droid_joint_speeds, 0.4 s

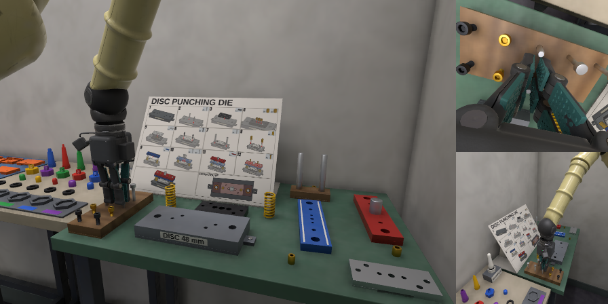R joints 141 18 26 121 -50 -39 -24, 619 -114 852, 0 1 -100, 98 -21 0, 7. Torso joints 521. Base. Camera 21 -429 1114, 97 8 -24, 8 -100 0

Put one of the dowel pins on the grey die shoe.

[0.14, 0.11, 0.05, 0.01, 0.08, -0.18, -0.08, 1.00, -0.002, 0.000, 0.000, 0.000]
